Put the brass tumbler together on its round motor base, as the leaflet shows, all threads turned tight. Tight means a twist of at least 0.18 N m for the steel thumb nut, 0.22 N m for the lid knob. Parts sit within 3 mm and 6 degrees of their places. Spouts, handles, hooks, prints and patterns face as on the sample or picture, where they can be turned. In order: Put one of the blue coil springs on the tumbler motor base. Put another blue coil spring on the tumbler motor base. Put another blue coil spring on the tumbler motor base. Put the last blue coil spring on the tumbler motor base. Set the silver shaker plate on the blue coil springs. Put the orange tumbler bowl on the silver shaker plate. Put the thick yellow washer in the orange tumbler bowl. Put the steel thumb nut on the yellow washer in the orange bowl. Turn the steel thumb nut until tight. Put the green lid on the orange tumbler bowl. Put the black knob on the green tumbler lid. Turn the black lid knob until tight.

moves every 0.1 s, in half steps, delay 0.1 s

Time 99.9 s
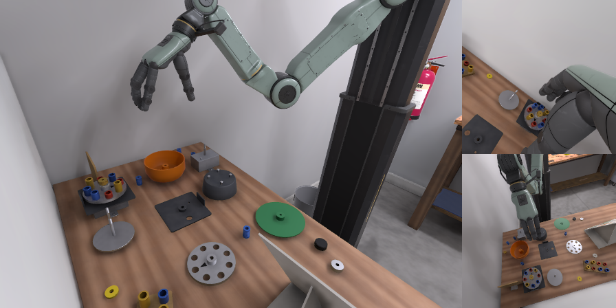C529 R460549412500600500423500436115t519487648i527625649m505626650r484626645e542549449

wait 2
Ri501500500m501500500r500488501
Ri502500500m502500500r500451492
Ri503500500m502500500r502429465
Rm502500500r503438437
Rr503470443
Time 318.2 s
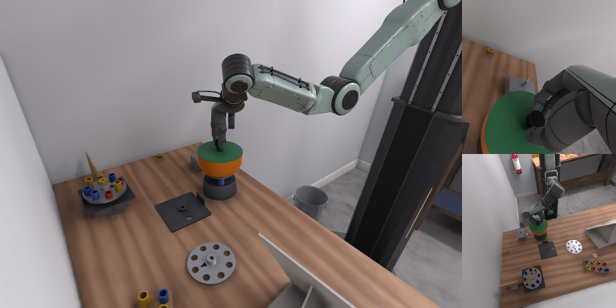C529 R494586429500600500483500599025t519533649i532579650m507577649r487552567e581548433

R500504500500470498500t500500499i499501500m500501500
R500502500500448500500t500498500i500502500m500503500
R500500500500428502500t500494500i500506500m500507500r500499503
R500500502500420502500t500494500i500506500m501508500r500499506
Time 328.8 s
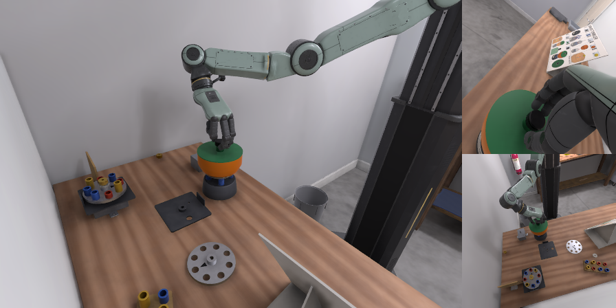C529 R493586429500600500555500417038t519527648i531585650m508585650r487549580e558525457

Rt500503500i500496500m500497500
Rt500504500i500495500m500495500
Ri500495500
R500500500500502500500t500503500i500495500m500495500
Rt500503500i500499500m500495500
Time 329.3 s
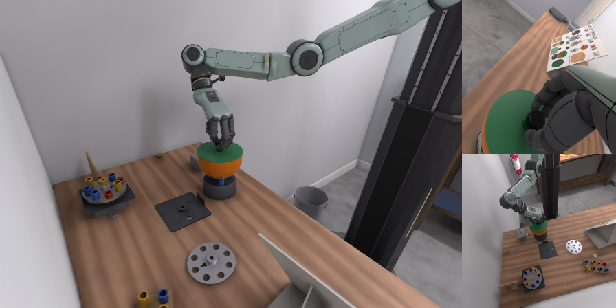C529 R494586429500600500555500416030t520531648i531580650m508580650r487549580e558525457

R500500500500504500500
R500500502500516500500t500503499i499496499m500498499
R500500502500528500500t501515496i498489497m500494497r500500497
R500500502500542500500t503523493i498485496m500490495r500500496
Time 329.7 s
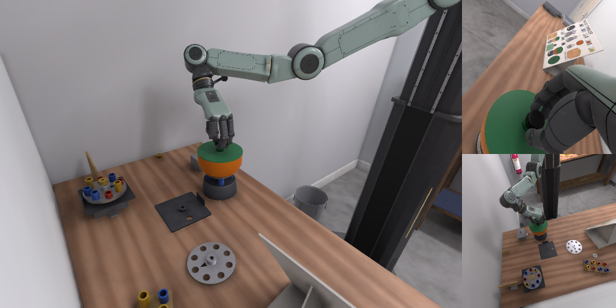C529 R494586429500600500547500412027t519532648i531579650m508578650r487549580e559528458

R500500502500554500500t504526492i498485496m500488495
R502498502500560500500t504522494i498487496m500490496r500500497
R502498502500566502500t504524493i498485496m499489496r500500497
R502500502500572502500t505528491i498484495m499488495r500500497
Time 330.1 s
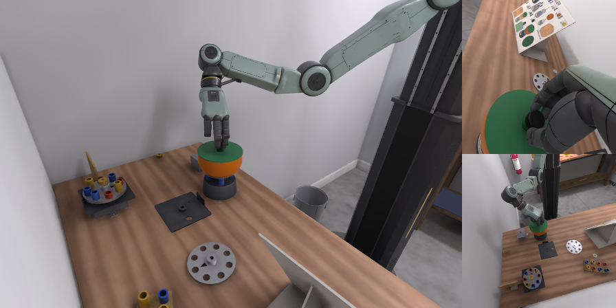C529 R494586429501600500507500400024t519534648i531578650m508576649r487549575e569541460

R502500502498576500500t505529490i498483495r500500497
R502500500500580500500t505531489i497481494m500486495r500501497
R502500500500580500500r500501497
R502500500500580502500m500487495r500501497
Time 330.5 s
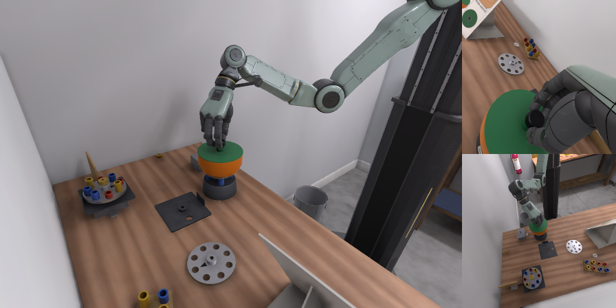C529 R494586430501600500443500418023t518534648i532578650m508575649r487550571e587558460

R504500497502578502500
R502500498502576500500r500501498
R502500498500574500500
R502500498500574500500
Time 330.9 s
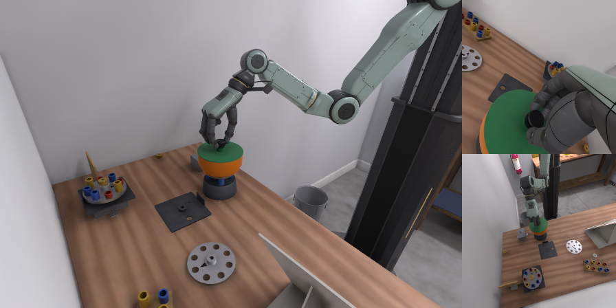C529 R494586430501600499410500457023t518534648i532578650m508575649r487550568e596564457

R501500496502572500500
R501500496504572499500
R499500496502572500500
R499500496502574500500
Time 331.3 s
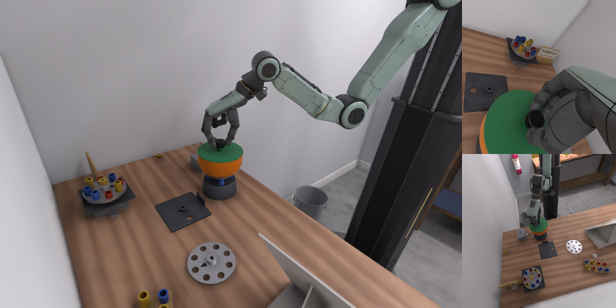C529 R495586430500600499401500512023t518534648i532578650m508575649r487551568e600566451

R499500496502576500500t507531489r500501499
R499500496502578498500
R497500496502580498500
R497500494504580497500
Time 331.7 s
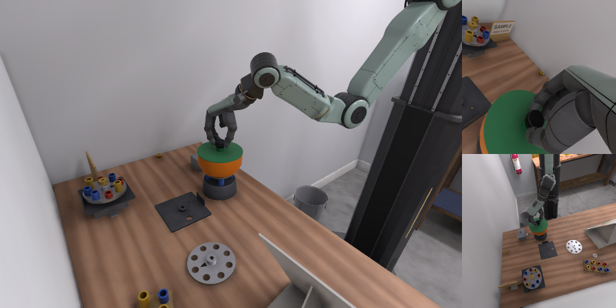C529 R495586430500600498425501566023t519534648i532578650m508574649r487552567e596562443

R497500494504576497500
R497500496502566498500
R500500498502552498500
R500500498502536498500
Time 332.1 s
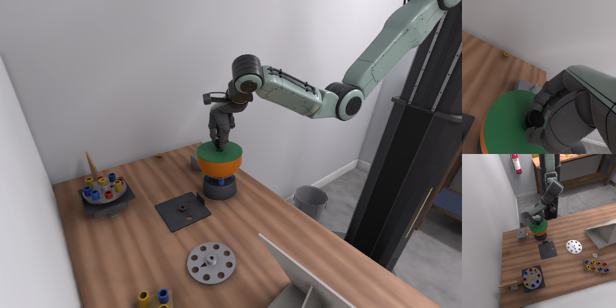C529 R495586429499600500473500596023t520534648i532578650m508574649r487552567e584551434

R498500498500524498500
hold
hold
Rt505529490i497482494m499490496
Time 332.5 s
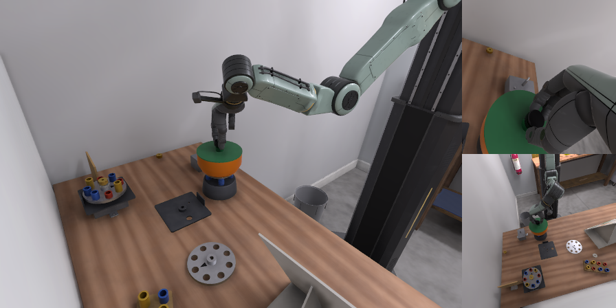C529 R494586429499600500484500599023t520534648i532578650m508574649r487552567e581548433

Rt502513497i498492498m500495498
R500502498502498498500t500499500i500501500m501500500
R500502498502494498500m501501500
R498500498500484500500i500501500
R498500498500470500500t501500500i500501500m500501500
R500502500500448500500t500499500i500502500m500502500
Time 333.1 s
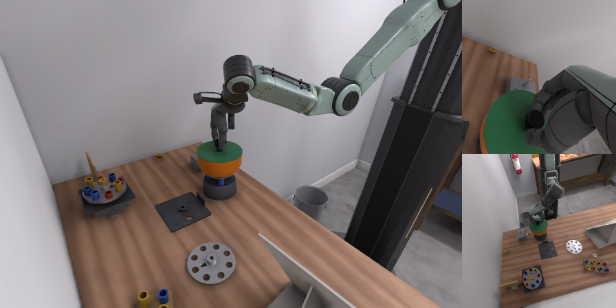C529 R494586429500600500478500598027t519531648i532580650m508576649r487552567e582549433

R500502502500428500500t500495500i500506500m500507500r500499502
R500502502500420500500t500494500m500509500r500498506
R500500500500420500500t500496500i499503500m500508500r500497509
R500500502500422500500t500499500m500503500r500497508
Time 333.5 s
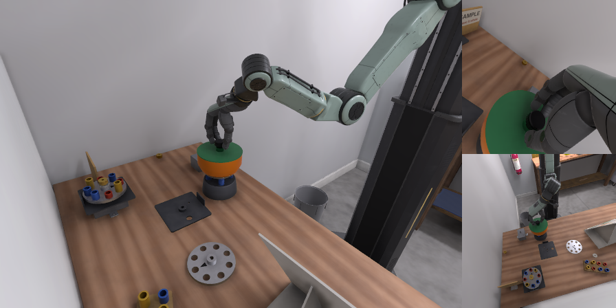C529 R494586429500600500434500575037t519528648i532585650m508582649r487551569e592559439

R500502502500424500500t500501500r500499506
R500502502498424500500m500498500r500500504
R500500502498424500500
R500500502498426500500
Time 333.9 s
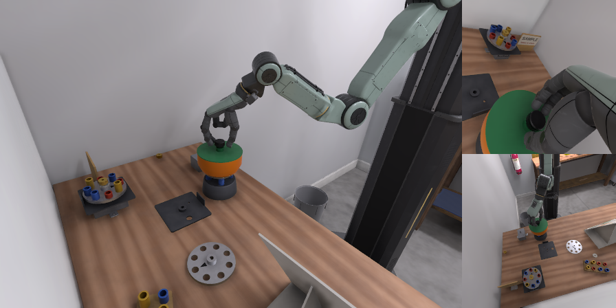C529 R494586429500600501403500525039t519527648i531585650m508585649r487548578e599565448

R500502502498428500500
R500502500498428498500
R498500500498426498500
R498500500498426500500
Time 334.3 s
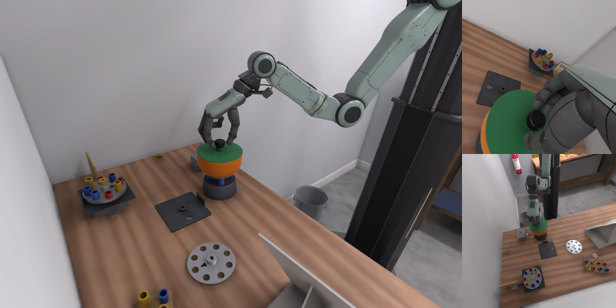C529 R494586429500600501405500469038t519527648i531585650m508584649r487548579e599565455

R498502502500426498500
R498502502500424498500
R498500500498422498500
R500500500498420498500
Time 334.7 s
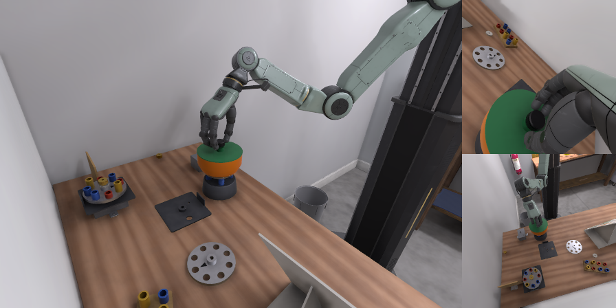C529 R494586430499600501443500418038t519527648i531585650m508584649r487548579e586558460

R500500500500418498500
R500498500500422498500
R500498500500426498500
R500498498500432498500
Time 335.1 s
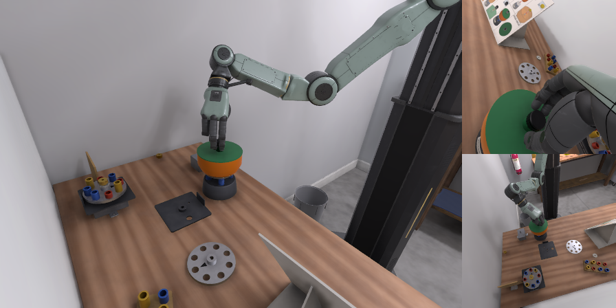C529 R494587429499600500494500400038t519527648i531585650m508584649r487548579e575548461

R500498498500438498500
R500498500500448500500
R500498500500464500500
R500498500502480500500
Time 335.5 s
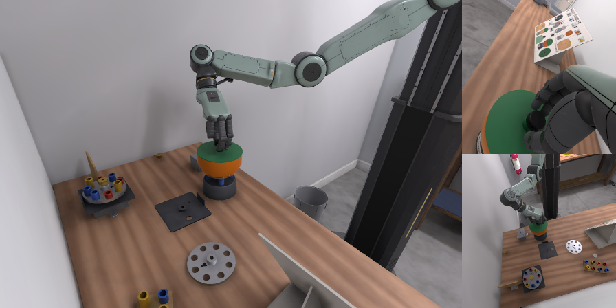C529 R494586429500600499541499409038t519527648i531585650m508584649r487548579e562533459

R500498500502492500500
R500500500500498500500
hold
hold
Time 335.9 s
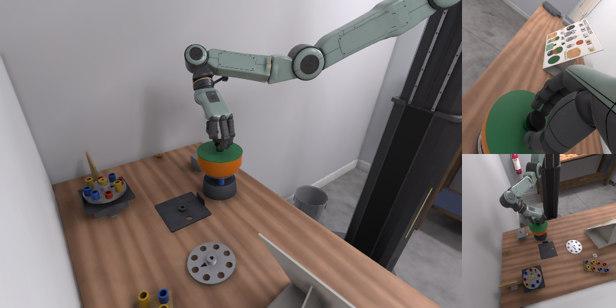C529 R494586429500600500549500413038t519527648i531585650m508584649r487548579e560528458

Rt500502500i500495499m500498500
Rt500504500i500493499m500496500
Rt500504500m500496500
R500500500500502500500t500504500i500496500m500496500
Rt500504500i500501500m500496500
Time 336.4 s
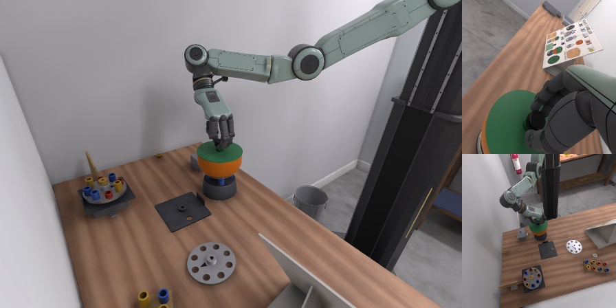C529 R494586429500600500549500413030t520531648i531580650m508581649r487548579e560529458

R500500500500504500500t500500501m500496500
R500500500500516500500t500498500m500499500
R500500500500528500500t501511497i499493499m500496498r500500499
R500500502500544500500t502523493i498488497m499491496r500500496
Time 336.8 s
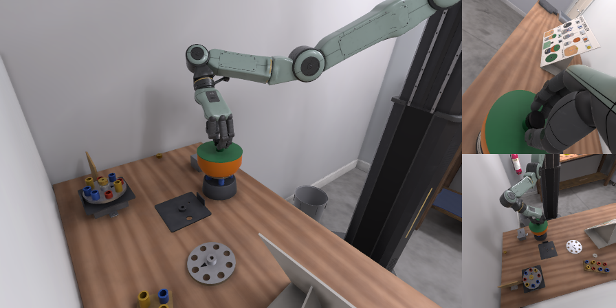C529 R494586429500600500544500410030t519531649i531581650m508579650r487548579e561531458

R500500502500558500500t503527492i498487497m499488496
R502500502500564500500t503524493m499489496r500500496
R502500500500568500500t504526492i498486496m500489496r500500497
R502500500500574502500t504529490i498483495m500487495r500500497
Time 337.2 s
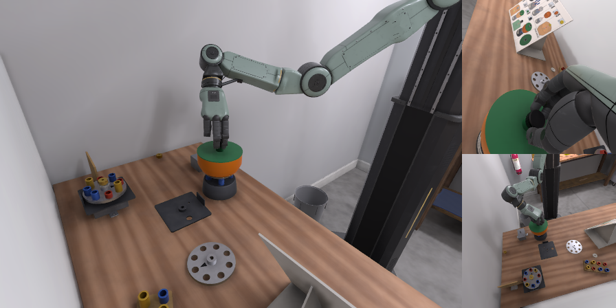C529 R493586430501600500504500400024t519534648i531579650m508577649r487549575e571544461

R502500500500578502500r500501497
R502500500500578500500t504531489i497482494m499486494r500501497
R502500500500578500500t505531489i497483495r500501497
R502500500500576500500
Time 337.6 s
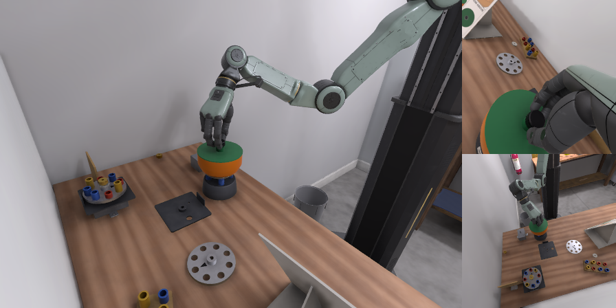C529 R494586430501600500442500419023t518534648i531578650m507576649r487549571e589560460

R502500498502576500500m500487495r500501497
R502500498502574500500
R500500498502572502500
R500502498502574500500i497482494r500501499
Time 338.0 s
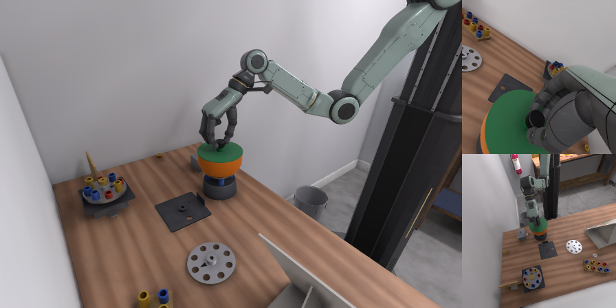C529 R494586430500600499407500464023t518534648i531578650m507575649r487550568e599565455

R500502498502574500500
R500500498502572500500
R499500496502572500500
R499502496502574500500
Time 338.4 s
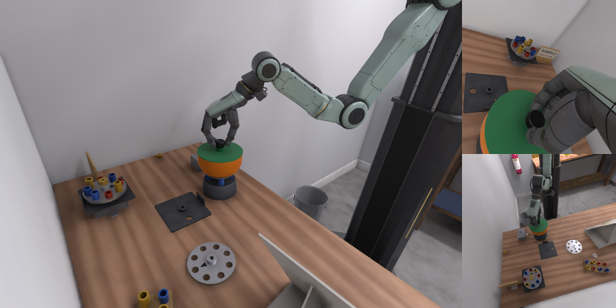C529 R494586430500600499401500513023t518534648i531578650m507575649r487551567e600566450

R500502498502576498500
R497502496504580497500
R497502496504582497500
R497502496502582498500
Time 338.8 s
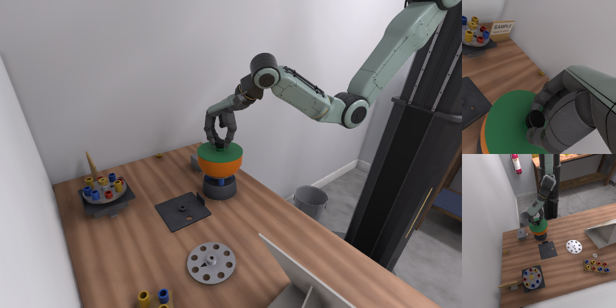C529 R494586429499600499425500566023t518534648i531578650m507575649r487551567e595561442

R498500498502572498500
R498500498502558498500
R498500498502544498500
R500500498501528496500
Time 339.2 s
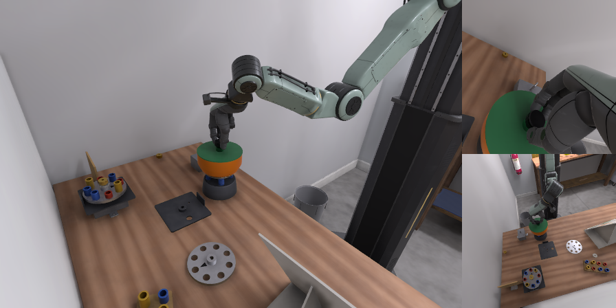C529 R494586429499600500470500595023t518534648i531578650m507575649r487551567e584552435

R500502498500514498500
hold
Rt507531489i497482494m500488495
hold
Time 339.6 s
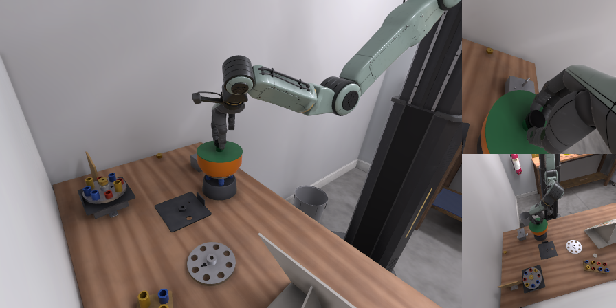C529 R494586429499600500484500599023t518534648i531578650m507575649r487551567e581548433

Rt505526492i498485495m500490496
Rt501510498i499494499m500496499
Rt499500500i501500500m500501500
R498500498500498498500t499500500i500501500
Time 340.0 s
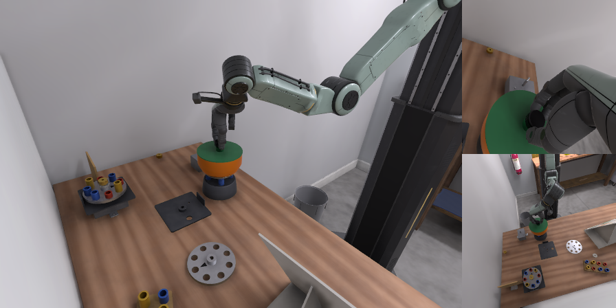C529 R494586429499600500484500599024t519534648i531578650m507575649r487551567e581548433

R498502498500496498500t499500500m500501500
R498502500500486498500t500500499i499501500
R500500500500472500500t500498500i500502500m500502500
R500500500500450500500t501494500i500506500m500507500r500499503
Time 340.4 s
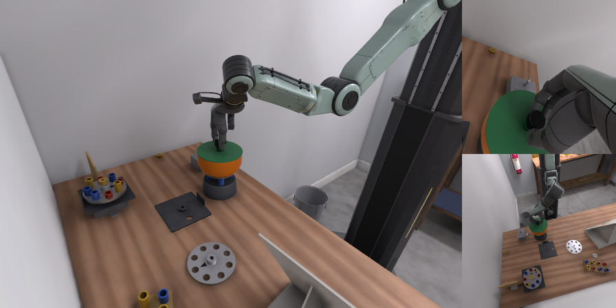C529 R494586429500600500479500598028t517532649i531580650m507577649r487551567e582549433

R500502500500430500500t502494500m501508500r500499506
R502502502500420500500t501497500i500503500m501507500r500499507
R502500502500418500500t501500500m501502500r500499507
R500500502500420502500i500499500r500499506
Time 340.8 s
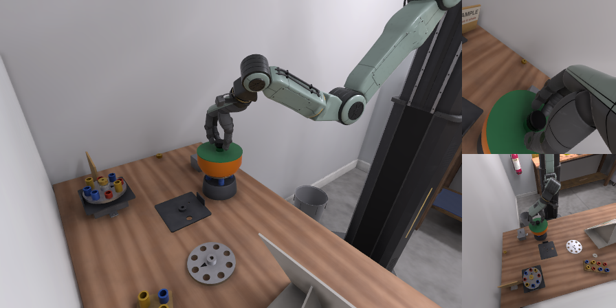C529 R494587429501600500429501571040t519526648i531585650m508586650r487550573e594561441

R500500502500422502500r500498505
R500502502498424500500r500499503
R500502502498426500500
R498500502498426500500
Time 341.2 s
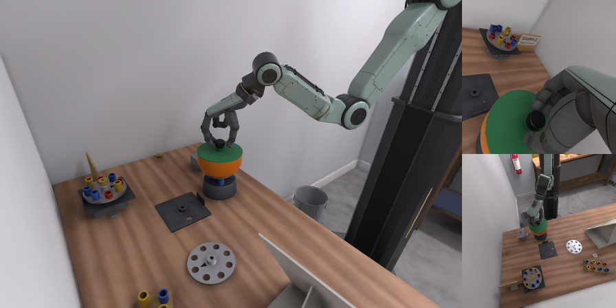C529 R494587429500600500402500519038t519527649i531585650m508585649r487548579e600566450

R498500502498426500500
R498500500498426500500
R498500500500426498500
R498500500500428498500
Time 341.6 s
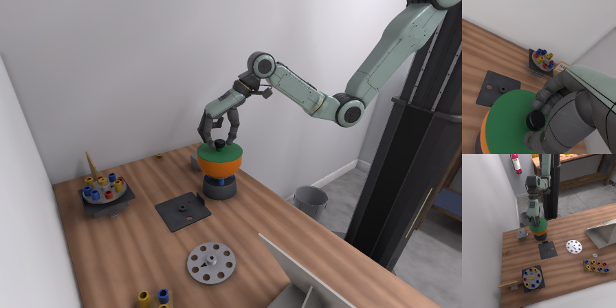C529 R494587429500600501407500462038t519527649i531585650m508585649r487548579e597564456

R498500500498426498500
R498500502498424498500
R498500502498422498500
R500500500498420498500
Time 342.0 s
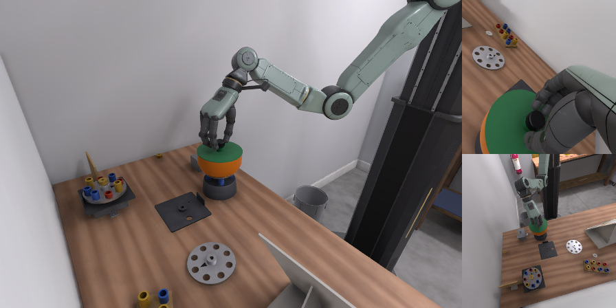C529 R494587430499600501437500422038t519527649i531585650m508585649r487548579e589560459

R500500500500420498500
R498500500500424498500
R500498500500428498500
R500498500500434498500
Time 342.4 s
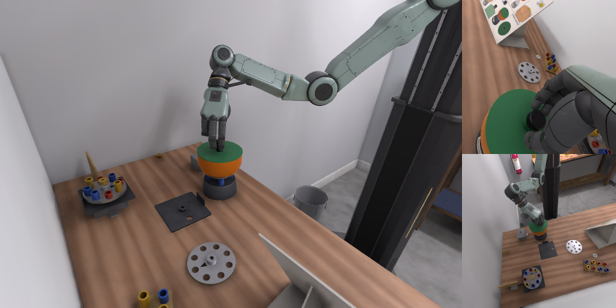C529 R493587430500600500500500400038t519527649i531585650m508585649r487548579e571544461

R500498498500444500500
R500498498500460500500
R500498498500474500500
R500498500500486500500
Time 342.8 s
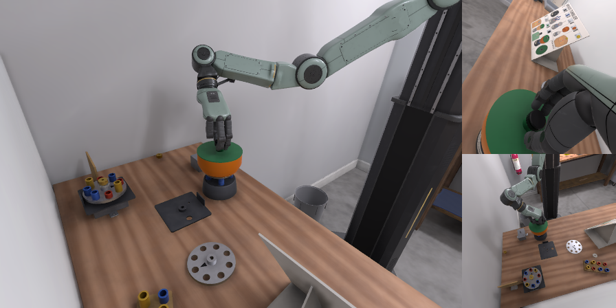C529 R493587429500600500537500407038t519527649i531585650m508585649r487548579e562533459

hold
hold
hold
Rt500503500i500496500m500497500
R500500500500502500500t500505500i500494500m500496500
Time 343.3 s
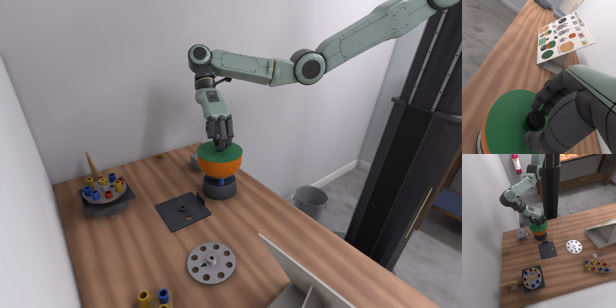C529 R493586429500600500540500409038t519527649i531585650m508585649r487548579e562532459

Ri500494500m500496500
Rt500504500i500494500m500496500
R500502500500502500500t500504500i500499499m500496500
R500502500500504500500t500499500m500496500
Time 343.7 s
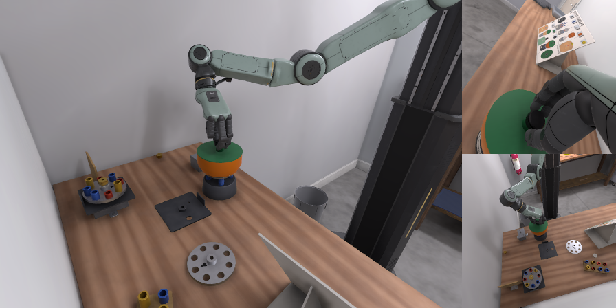C529 R493586429500600500540500408029t519532649i531580651m508581649r487548579e562532459

R500500502500516500500m500496500
R500500502500530500500t501506499i499496500m500498500
R500500502500546500500t502519495i498490498m500493497r500500497
R500500502500560500500t503530490i498484496m499487494r500500496
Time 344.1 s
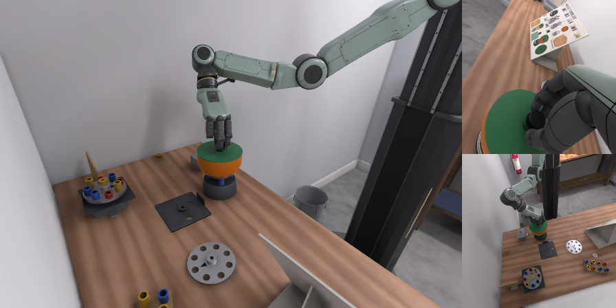C529 R493587429500600500523500403027t519532649i531580650m508579650r487548579e568540460

R502500502500570500500t503532488i498483494m499485493
R502500502500576500500t504531489i497482494r500500497
R502500500500580500500r500500497
R502500500500580500500r500500497
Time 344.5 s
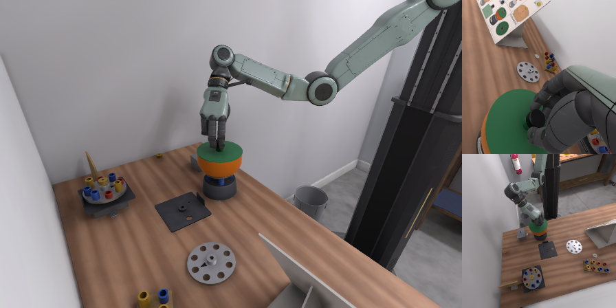C529 R494587430501600500469500405023t518535648i531579650m507577649r487548575e582555461

R502500500500580502500m500487495r500501497
R502500500502578502500t506531489r500501497
R502498500502576500500
R502500500500576500500r500501497
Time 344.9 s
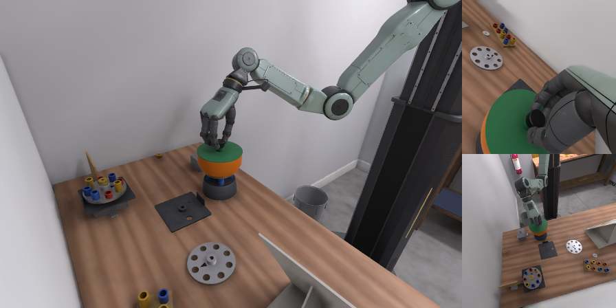C529 R494587430500600500424500435023t518535648i531579650m507576649r487549571e593562458

R502500498500574500500
R502498498502574500500
R502500498502574500500r500501498
R500500498502572500500
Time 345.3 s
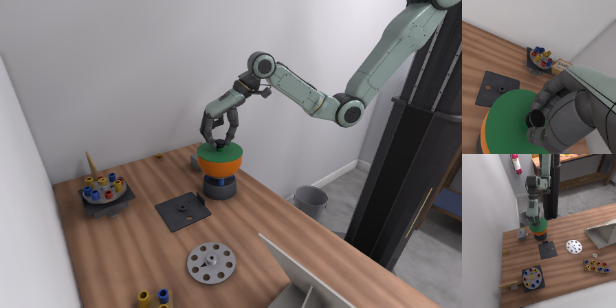C529 R494587430500600499400500494023t518535648i531579650m508576649r487550569e600566452

R500498498502574500500
R500498498502576500500
R499500496502578500500
R499500496502580498500
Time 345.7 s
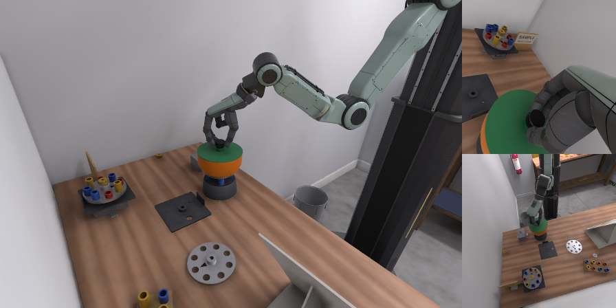C529 R494587430500600499410500543023t519535648i531579650m508576649r487551567e599564446

R498500498502582498500
R498498498502580498500
R498498498502570498500
R498498498502556498500
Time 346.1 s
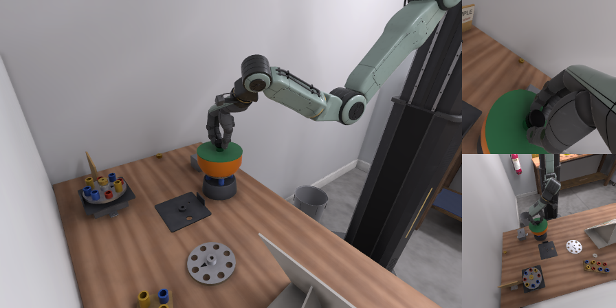C529 R494587429499600499451500587023t519535648i531579650m508576649r487551567e589556437

R500498498502540498500
R500498498502526498500
R500498500500512498500
R500498500500504498500
